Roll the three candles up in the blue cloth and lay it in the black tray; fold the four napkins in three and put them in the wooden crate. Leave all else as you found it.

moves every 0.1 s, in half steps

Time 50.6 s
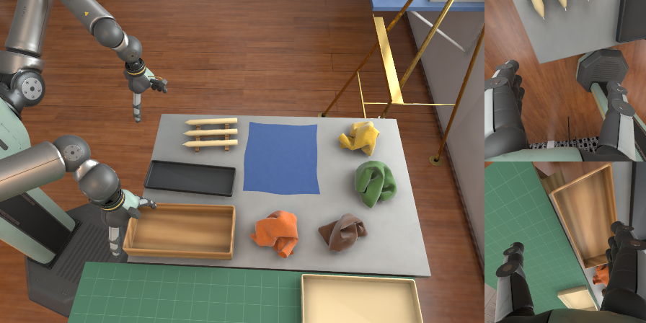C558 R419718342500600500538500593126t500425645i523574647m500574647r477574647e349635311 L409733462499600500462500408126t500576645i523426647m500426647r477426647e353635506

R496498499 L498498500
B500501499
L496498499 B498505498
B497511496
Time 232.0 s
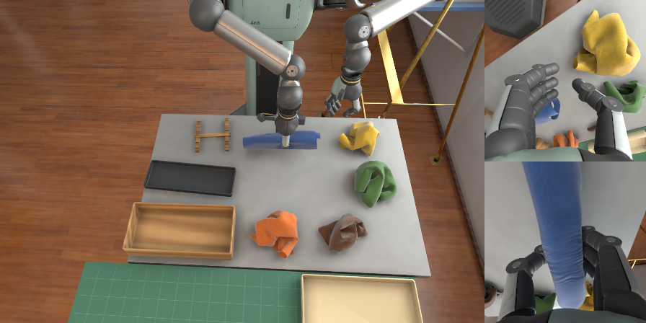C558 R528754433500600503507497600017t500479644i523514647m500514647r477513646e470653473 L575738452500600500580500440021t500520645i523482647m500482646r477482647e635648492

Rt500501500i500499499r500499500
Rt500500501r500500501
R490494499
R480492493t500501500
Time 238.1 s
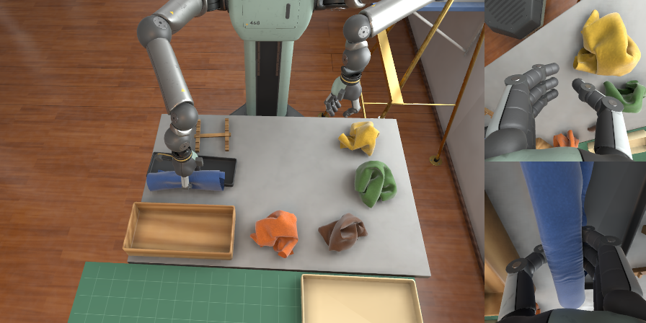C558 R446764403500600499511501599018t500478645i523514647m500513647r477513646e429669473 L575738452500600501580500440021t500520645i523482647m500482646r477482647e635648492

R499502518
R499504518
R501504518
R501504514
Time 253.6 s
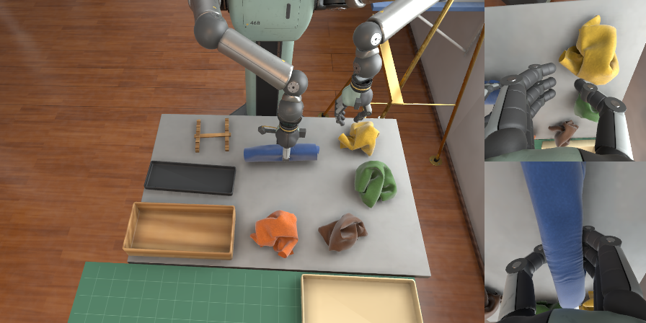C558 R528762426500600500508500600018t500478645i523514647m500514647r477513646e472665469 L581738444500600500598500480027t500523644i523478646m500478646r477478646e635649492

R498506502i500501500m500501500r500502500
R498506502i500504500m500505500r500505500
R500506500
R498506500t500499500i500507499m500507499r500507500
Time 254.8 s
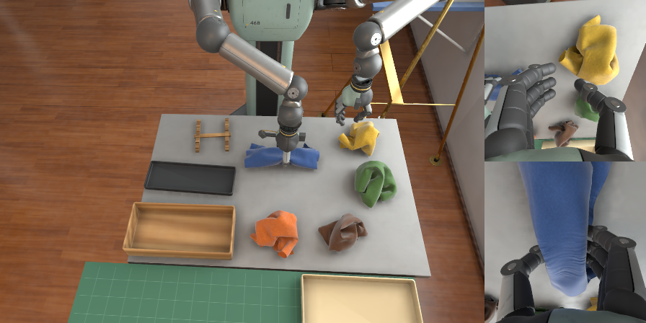C558 R528767425500600500508500600040t500470645i523529646m500528646r477527647e473668468 L581738444500600500598500480027t500523644i523478646m500478646r477478646e635649492

R498502502t500497500i500501500m500502500r500503500
Rt500496500i500503500m500505500r500505500
Rt500494500i500506500m500507500r500507500
Rt500493500i500507500m500507500r500507500
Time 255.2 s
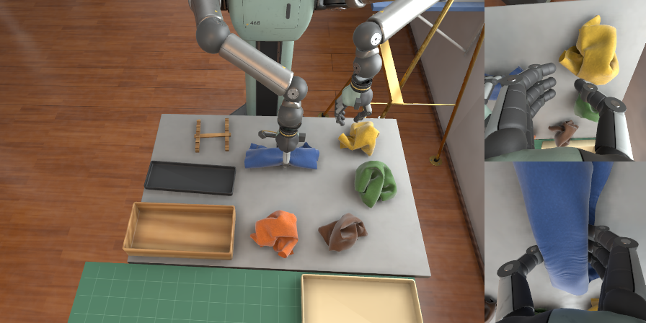C558 R528767425500600500508500600050t500465644i523533646m500533646r477533647e473668468 L581738444500600500598500480027t500523644i523478646m500478646r477478646e635649492

R498498502i500505500
hold
Rt500498500i500502500m500502500r500502500
Rt500497500i500503500m500504500r500504500
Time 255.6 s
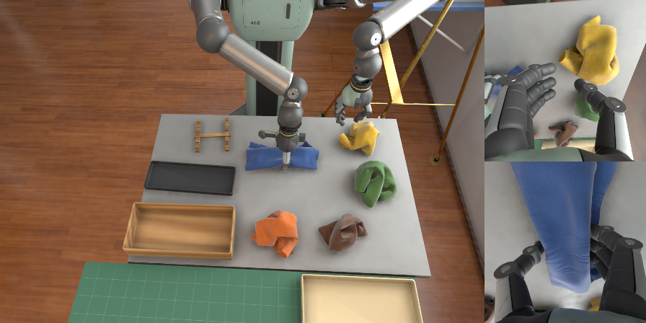C558 R528767425500600500508500600060t500460644i523538646m500538646r477538647e473668468 L581738444500600500598500480027t500523644i523478646m500478646r477478646e635649492

Rr500503500
R498500502
Ri500502500r500501500
Rt500496500i500504500m500504500r500504500
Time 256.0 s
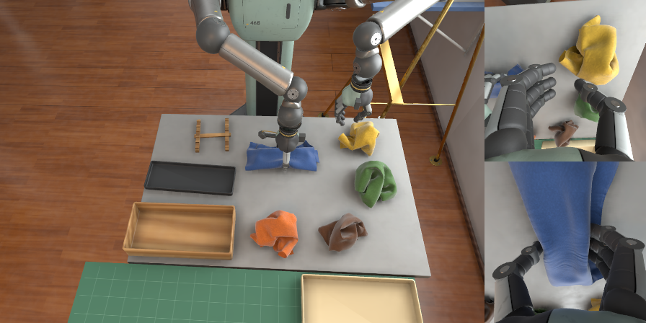C558 R528768425500600500508500600065t500458644i523540646m500541646r477540647e473668468 L581738444500600500598500480027t500523644i523478646m500478646r477478646e635649492

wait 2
Rm500501500
hold
Rt500499500i500501500m500501500r500501500
R498500502t500496500i500504500m500503500r500503500
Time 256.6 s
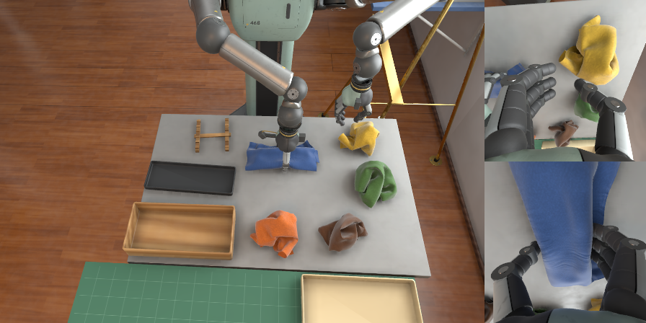C558 R528768425500600500508500600072t500455644i523544646m500544646r477544647e473668468 L581738444500600500598500480027t500523644i523478646m500478646r477478646e635649492

hold
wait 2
Rm500501500r500501500
hold
Rt500497500i500504500m500504500r500504500
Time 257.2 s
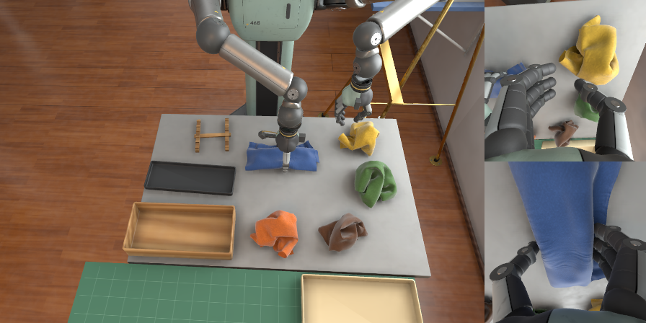C558 R528768425500600500508500600078t500451644i523547646m500547646r477547647e473669468 L581738444500600500598500480027t500523644i523478646m500478646r477478646e635649492

hold
R498500502i500503500
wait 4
Rt500498500i500502500m500502500r500502500
hold
hold
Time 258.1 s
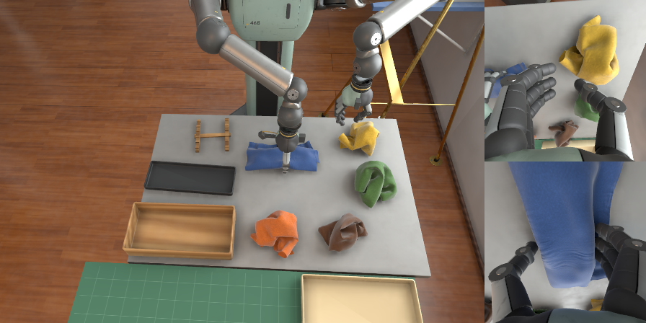C558 R528768425500600500508500600085t500448645i523551646m500551646r477551647e473669468 L581738444500600500598500480027t500523644i523478646m500478646r477478646e635649492

hold
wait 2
R498490502 L494502504
R498480504 L490504507
R496472504 L484506507
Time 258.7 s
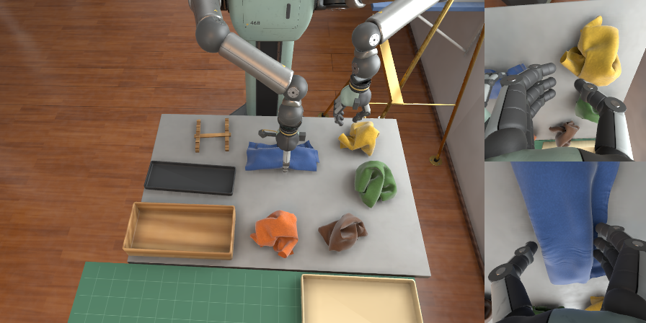C558 R528766425500600500508500600087t500447645i523552646m500552646r477552647e472668468 L580739445500600500598500480027t500523644i523478646m500478646r477478646e635649491

R496466504 L480510507
R494464506500502500500e496472508 L480512507
R492464508500506500500t500502500i500498500m500498500r500498500e492476506 L480512507
R485472515500516500500t500503500r500499500e480488501 L481510509500498500500
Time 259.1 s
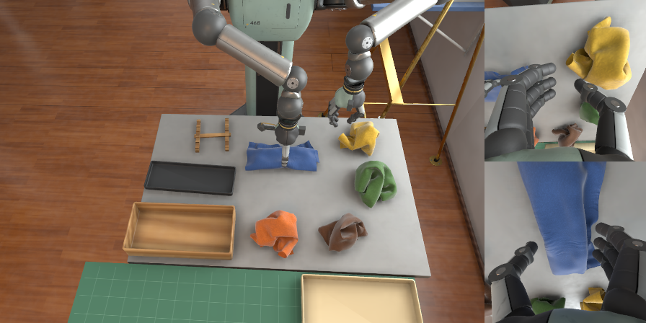C558 R527758426500600500511500599086t500448645i523551646m500551646r477551647e471662469 L576742446500600500598500480027t500523644i523478646m500478646r477478646e633649489

R477482519500528500500t500508500i500496500m500496500r500497500e470498498 L484506507
R471488522500534500500t500503500e464498498 L486504505500496500500
R471490524500534500500t500503500i500495500m500495500r500495500e464496500 L488504505
R471492524500534500500i500495500m500495500r500495500e468492502 L488504507498498500500
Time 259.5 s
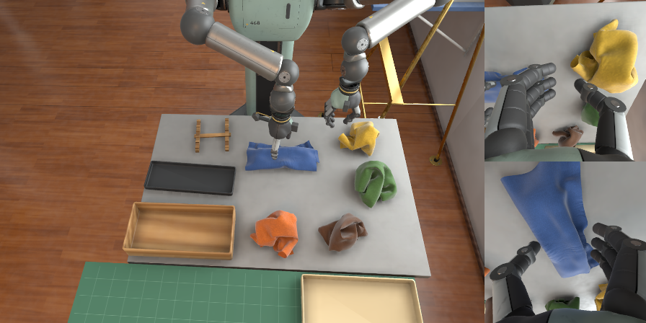C558 R522756431500600499535500594077t500452645i523547646m500547646r477547647e463661469 L574743447500600501598500482027t500523644i523478646m500478646r477478646e632650488

R471492524500534500500i500495500m500495500r500495500e472488504 L488504507498498500500
R471492524500534500500t500502500i500495500m500496500r500495500e468490504 L488504507500496500500
R471492524500534500500t500503500i500495500m500495500r500495500e466494504 L488504507
R471492524500534500500t500504500i500495500r500495500 L488504505500498500500
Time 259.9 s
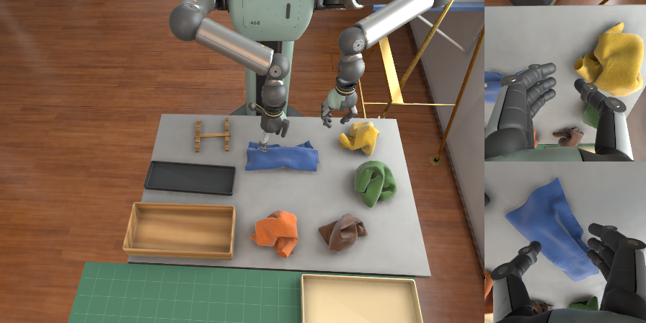C558 R516755435500600499558501581070t500454645i523541646m500541646r477542647e455658470 L571744448500600500599500484027t500523644i523478646m500478646r477478646e631650486

R471492522500534500500t500505500i500495500m500495500r500495500e468496504 L488504505500496500500
R471492522500534500500t500505500i500496500m500496500r500495500e470492506 L488504507
R471492524500534500500t500505500i500495500m500495500r500495500e474490508 L490504507500498500500
R471492526502534500500t500505500m500495500r500495500e470492508 L490504505498498500500
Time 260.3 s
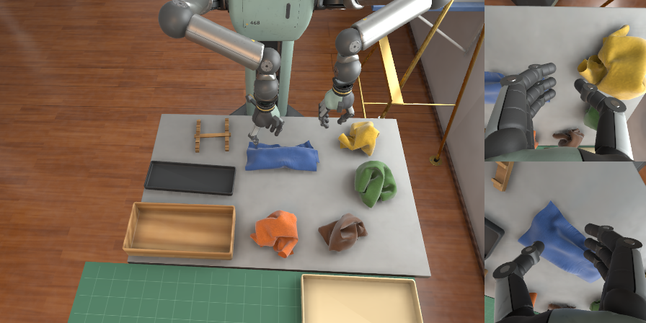C558 R510753440500600499577500564060t500459645i523536646m500536646r477536647e448657472 L569746449500600500599500487027t500523644i523478646m500478646r477478646e629650485

R471490524502534500500t500505500i500495500m500495500r500495500e468496508 L488504505498496500500
R471490522500532500500t500505500i500496500m500496500r500496500e473490510 L486504505
R471492524500534500500t500505500i500495500m500495500r500495500e475482514 L488506507500498500500
R471492524500534500500t500505500i500496500r500496500e475488512 L488504507500496500500
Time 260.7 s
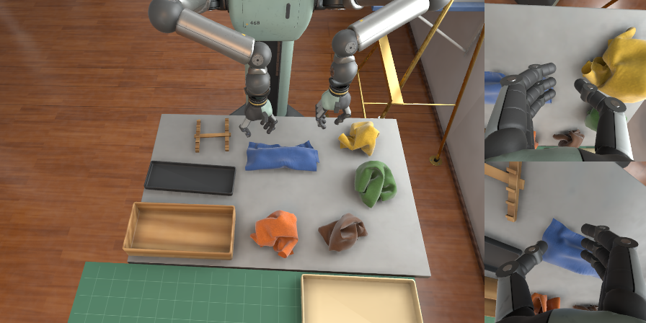C558 R504752445500600500591500542050t500464645i523531646m500531646r477531647e441654474 L567747449500600500599500489027t500523644i523478646m500478646r477478646e628651484

R471492524500534500500t500505500i500495500m500495500r500495500e471498510 L488504507
R471492524500534500500t500505500i500496500m500496500r500496500 L488504505500498500500
R471492524500534500500t500505500i500495500m500495500r500495500 L488504505500498500500
R475492522500530500500t500504500m500496500 L490504505500496498500
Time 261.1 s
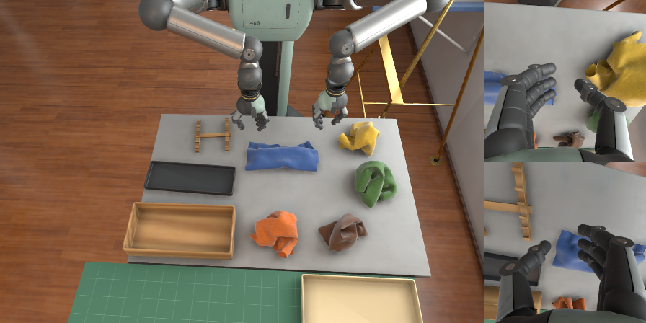C558 R498750449500600499598500518039t500469645i523526646m500526646r477526647e434653476 L565748450500600500600500491027t500523644i523478646m500478646r477478646e627651483

R477494517500526500500t500505500i500496500m500496500r500496500e481492511 L492504504
R481494515500522500500t500505500r500498500e487488511 L494502504500498500500
R487494513500516500500 L494502504
Rt500505499i500497499m500497499r500497499
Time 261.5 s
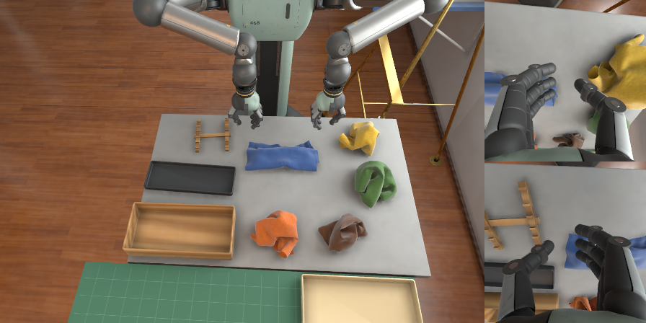C558 R495749452500600499600500503031t500474645i523523646m500523646r477523647e430652479 L564749451500600500600500492027t500523644i523478646m500478646r477478646e626651481

Rt500501500i500500501m500500501r500499500
Rt500503500i500499500m500499500r500498500
Rt500500501i500501500m500501500r500501500
Rr500501500
Ri500501500m500501500
R502502500500502500500 L496500500
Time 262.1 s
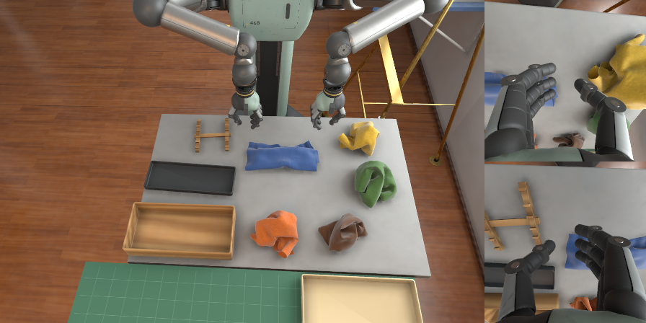C558 R495749452500600499600500504030t500475645i523523646m500523646r477523646e430652479 L564749451500600500600500492027t500523644i523478646m500478646r477478646e625652481

R506508498500504498500 L486506499
R512514495500504498500t500502499 L476514495500500502500
R516520493500506498500t500505499i500498500m500498500r500498500 L465522492500500504500t500496499i500502500m500502500r500502500
R521526489500508498500t500502500 L457526491498500504500t500501500i500499500m500499500r500499500e464512472
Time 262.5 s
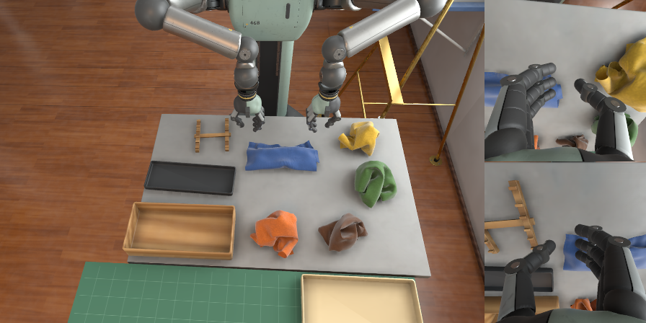C558 R497752451501600500600499500028t500477645i523523646m500523646r477522646e432654477 L559752449499600501600501493026t500523644i523478646m500479646r477478646e622653478

R525530486500508496500t500505499 L451530489498500504500t500496500i500502500m500502500r500502500e460510470
R525530486500508496500t500500501 L451532487t500500501i500501500m500501500r500501500
R521528489500508498500t500502500i500499500m500499500r500499500 L457530487500500504500t500499500
R515526489500508498500t500499500 L467526490t500493498i500504499m500504499r500504499
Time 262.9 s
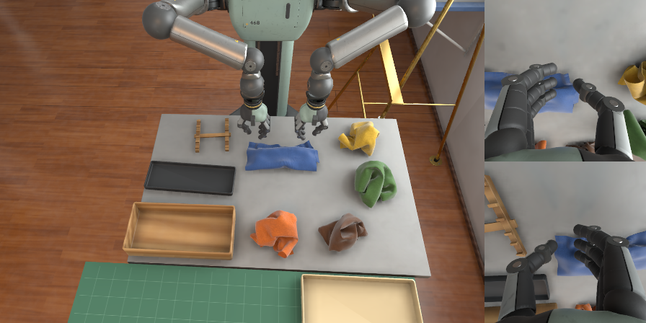C558 R502759447503600500600497494024t500479645i523521646m500521646r477521646e437659473 L549759446497600500600503493024t500521645i523479646m500480646r477480646e614656472

R512524491 L479524491t500501500i500501500m500500501r500501500
R506522492t500499500 L487522491
R502520492 L494520492t500503501i500499501m500499501r500499501
R502518492 L496516494
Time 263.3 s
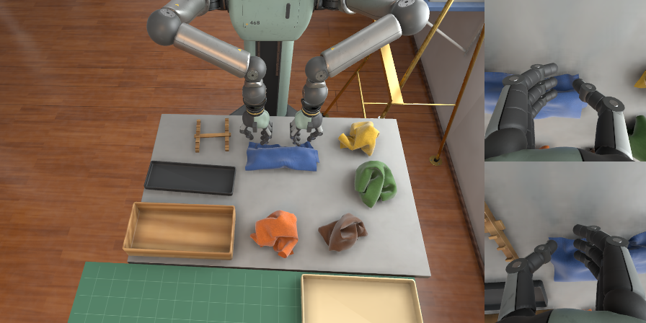C558 R504764445504600500600496492024t500479645i523520646m500520646r477520646e439663471 L546764444496600501600504493023t500521644i523480646m500480647r477481646e610660469

R502514494 L498514494
R500510494 L500512492
R500508492 L500508492
R500508494 L498506494
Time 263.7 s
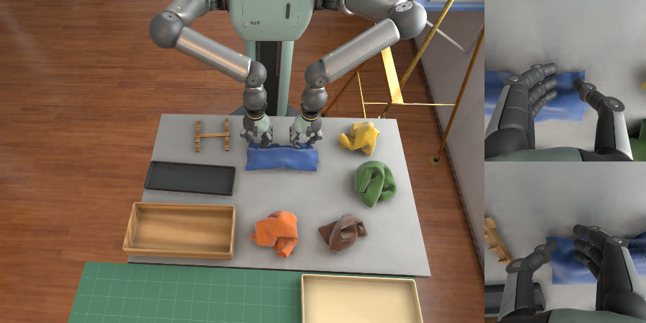C558 R504767443504600500600496492024t500479645i523520646m500520646r477520646e440665470 L545767442496600500600504493023t500521645i523480647m500480647r477480647e609661468

R498506494 L498506494
R498504494 L500506496
R500502496 L500504496
R500502500
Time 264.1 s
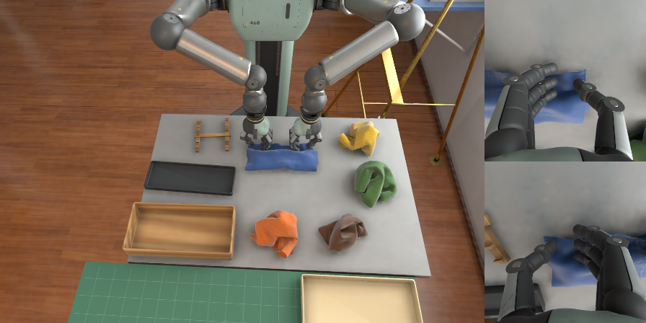C558 R504769441504600500600496492024t500479645i523520646m500520646r477520646e440666470 L545769441496600500600504493023t500521645i523480647m500480647r477480647e609663467

hold
hold
hold
hold
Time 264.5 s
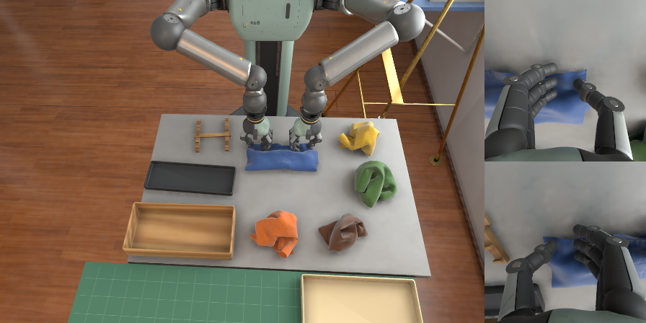C558 R504769441504600500600496492024t500479645i523520646m500520646r477520646e440666470 L545769440496600500600504493023t500521645i523480647m500480647r477480647e608663467

hold
R500500502 L500502502
R500504502 L500504502
R500506502 L500504502
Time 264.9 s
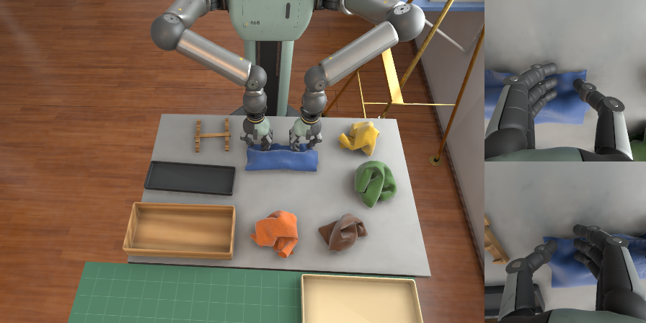C558 R504769441504600500600496492024t500479645i523520646m500520646r477520646e440666470 L545769440496600500600504493023t500521645i523480647m500480647r477480647e608663467

L500506502
hold
Rt500499501 Lt500501501
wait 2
Lm500499499r500499499
hold
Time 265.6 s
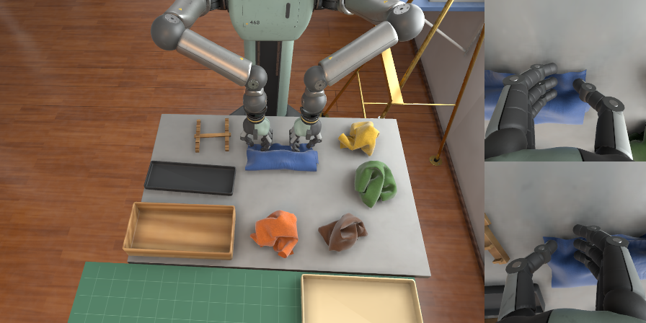C558 R504769441503600500600497492024t500479645i523520646m500520646r477520646e441666470 L545769440496600500600504493023t500521645i523480647m500480647r477480647e608663467

Lt500502501
hold
Lm500500501r500500501
hold
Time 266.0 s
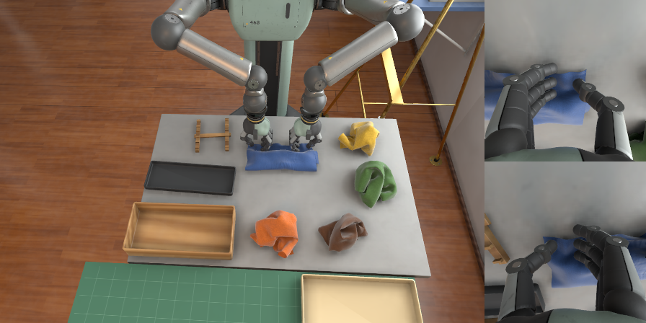C558 R504769441503600500600497492024t500479645i523520646m500520646r477520646e441666470 L545769440496600500600504493024t500521645i523480647m500479647r477479646e608663467

R500504502t500501500i500499500m500499500r500499500 L498504502t500499501i500503500
Rt500504500i500496500m500496500r500496500 Lt500496501i500505500m500504500r500504500
Lt500496500i500505500m500506500r500505500
Rt500504500i500496500m500496500r500496500 L498506502t500495500i500506500r500506500
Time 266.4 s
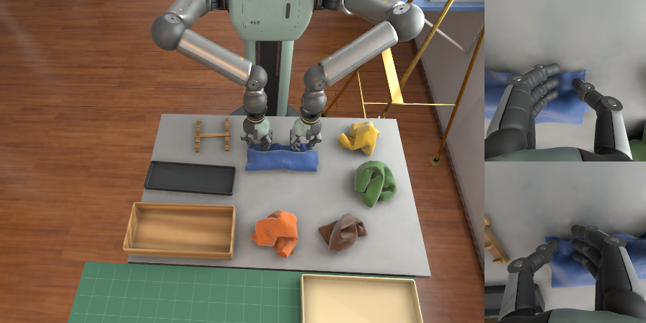C558 R504769441503600500600497492018t500482644i523517646m500517646r477517646e441666470 L545769440496600500600504493018t500519645i523484647m500483647r477483647e608663467

R500504502t500504500i500496500m500496500r500496500 Lt500494500i500506500m500506500r500506500
Ri500496500m500496500r500496500 L496504502i500506500m500506500r500506500
R500504502t500503501i500496500m500496500r500495500 Lt500495500i500506500m500506500r500506500
Rt500503501i500496500m500496500r500495500 Lt500495500i500506500m500506500r500506500
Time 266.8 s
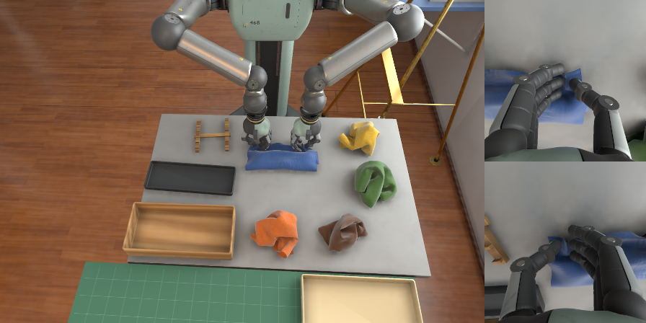C558 R504769441504600500600496492009t500486644i523513646m500513646r477513647e441666470 L545769440496600500600504493007t500514645i523491647m500490647r477489647e608663467

R500506502t500503501i500496500m500496500r500495500 Lt500495500i500506500m500506500r500506500
Rt500503501i500496500m500496500r500495500 L500506502t500495500i500506500m500506500r500507500
R500504502t500503501i500496500m500495500r500494500 L502506502t500495500i500506500m500506500r500507499
Rt500504500i500496500m500495500r500494499 Lt500494499m500507499r500502498
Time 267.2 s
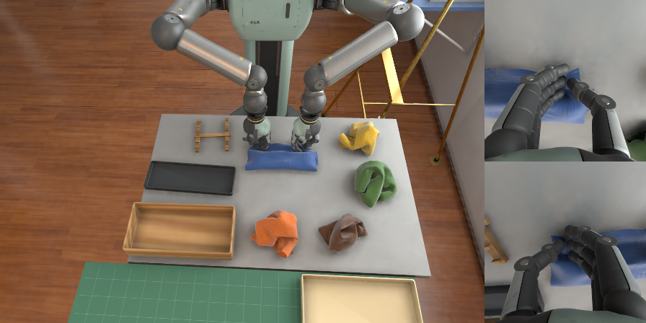C558 R505769441504600499600496492002t500490645i523508646m500509647r477509647e441666470 L544769440495600500600505492001t500512646i523498647m500493648r477493648e608663467

R498506502t500504500i500496500m500495500r500493499 Lt500497498i500502499m500504498r500504498
Rt500504500i500495500m500494499r500494499 Lt500491496i500504498m500508497r500506498
Rt500499500i500495500m500498499r500495500 L502506502t500485493i500507497m500511496r500508498
Ri500495500r500495500 Lt500482491i500508496m500513495r500509497
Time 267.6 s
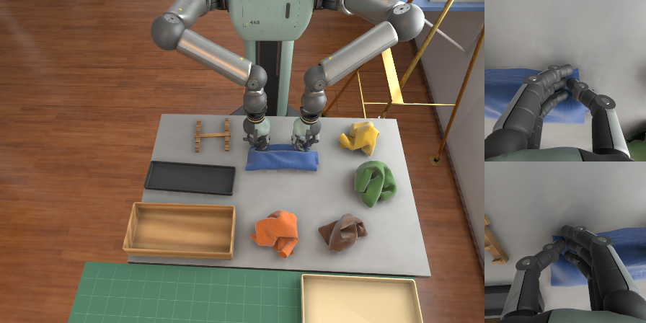C558 R505769441504600499600496492000t500491645i523503647m500509647r477504647e441666470 L544769440495600500600505493000t500510645i523503645m500493648r477500645e608663467

R498504502t500504498i500499499m500495498r500498499
Rt500511496i500497498m500492497r500496497 Li500503498
R498504502t500516493i500495497m500489496r500494496
Rt500516492i500495497r500493496
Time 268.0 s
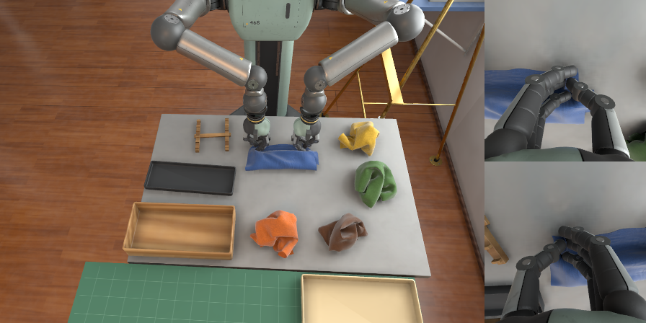C558 R505769441504600500600496492000t500492645i523499644m500509647r477500645e440666470 L545769440495600500600505493000t500510645i523507643m500492648r477504643e608663467

R498506502
Rr500496498 L502506504
hold
R500504502
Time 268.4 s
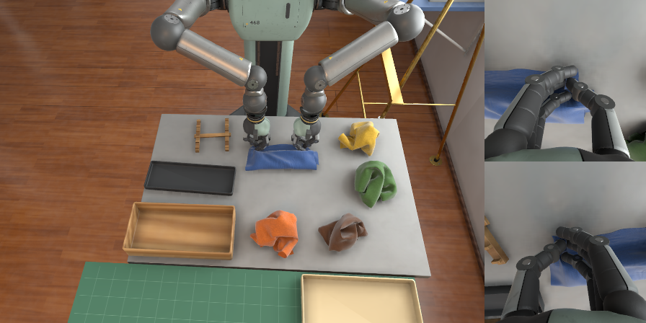C558 R505769441504600500600496492000t500492644i523497643m500509647r477499644e440666470 L545769440495600500600505493000t500510645i523507643m500492647r477504643e608663467

L500506502
R500506502
hold
hold
R500504502
hold
hold
R500506502
hold
hold
R498504502
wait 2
R498498502 L500500502500500500500
